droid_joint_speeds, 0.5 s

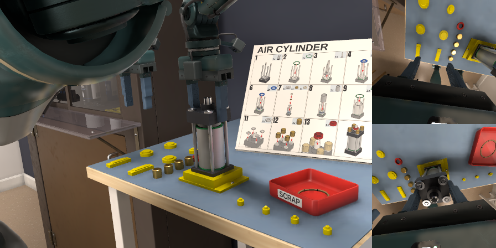R joints 104 6 -110 86 -74 73 -106, 448 30 146, 1 0 -100, 1 -100 0, 65. L joints 91 56 -90 114 -90 90 -122, 418 235 161, 0 1 -100, 0 -100 -1, 66. Torso joints 412. Base. Camera -113 -530 310, 65 73 -22, 73 -68 -8

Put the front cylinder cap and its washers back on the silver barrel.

[-0.03, -0.01, -0.02, -0.01, -0.02, -0.02, 0.00, 0.47, 0.00, 0.00, 0.00, 0.00, 0.00, 0.00, 0.00, 0.40, 0.000, 0.000, 0.000, 0.000]
